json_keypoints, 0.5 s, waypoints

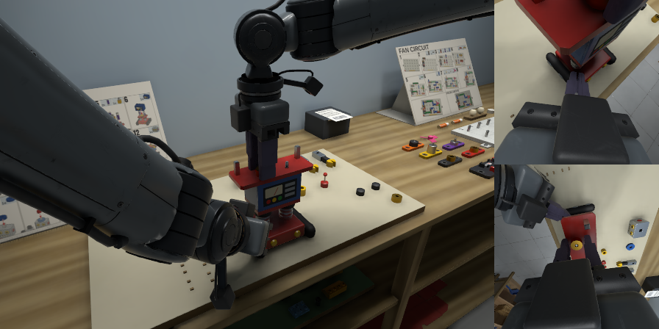R 213 55 181, 0 1 -100, 99 17 0, 30. L 179 80 66, 58 -48 -66, -64 -77 0, 3. Base. Camera -219 195 430, 85 -23 -47, -28 -96 -4
{"right": {"points": [213.0, 54.1, 300.8, 188.5, 50.6, 180.7, 237.5, 59.2, 180.8]}, "left": {"points": [109.2, 137.7, 145.6, 171.3, 71.3, 66.4, 185.8, 88.9, 66.3]}, "base": [0.0, 0.0, 0.000]}

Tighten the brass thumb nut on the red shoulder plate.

{"right": {"points": [212.2, 55.0, 300.7, 203.5, 33.0, 180.8, 220.3, 76.6, 180.7]}, "left": {"points": [108.4, 138.2, 141.9, 168.4, 71.1, 61.5, 185.2, 91.4, 61.4]}, "base": [0.0, -0.1, 0.000]}
